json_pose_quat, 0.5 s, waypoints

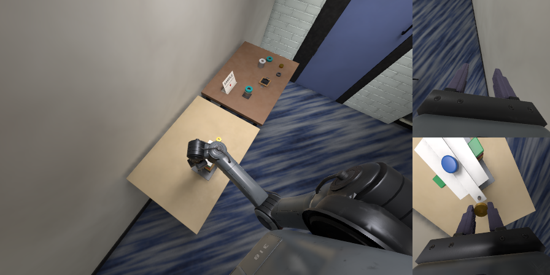R 396 -155 216, 0 -1 -100, -99 17 0, 29. L 305 766 418, 3 65 -76, 100 -4 0, 54. Base. Head -41 65. Camera 206 -39 1020, 32 -27 -91, -65 -76 0
{"right": {"position": [0.396, -0.155, 0.216], "rotation": [0.003, 0.644, -0.765, 0.001], "gripper": 0.029}, "left": {"position": [0.305, 0.766, 0.418], "rotation": [0.241, -0.676, -0.649, -0.251], "gripper": 0.054}, "base": [0.000, 0.000, 0.000], "head": [-0.713, 1.139]}

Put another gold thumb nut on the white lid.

{"right": {"position": [0.399, -0.154, 0.212], "rotation": [-0.001, 0.659, -0.752, 0.001], "gripper": 0.000}, "left": {"position": [0.305, 0.766, 0.419], "rotation": [0.236, -0.682, -0.646, -0.249]}}
